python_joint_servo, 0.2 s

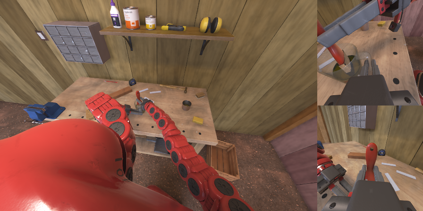R joints -15 19 -21 6 27 -7 -49, 586 471 1034, 37 89 -26, 92 -39 -1, 23. L joints 30 32 24 -12 41 -30 -144, 540 436 936, 58 -64 -50, -76 -65 -5, 10. Torso joints 736. Camera 152 44 1602, 58 34 -74, 51 -86 0
right.servo_j([-0.257, 0.340, -0.361, 0.103, 0.465, -0.119, -0.847])
right.gripper.move(0.023)
left.servo_j([0.522, 0.562, 0.419, -0.203, 0.719, -0.524, -2.508])
left.gripper.move(0.010)
torso.move(0.736)

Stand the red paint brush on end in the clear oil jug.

right.servo_j([-0.279, 0.338, -0.346, 0.104, 0.496, -0.119, -0.870])
right.gripper.move(0.000)
left.servo_j([0.523, 0.561, 0.416, -0.201, 0.722, -0.524, -2.503])
left.gripper.move(0.007)
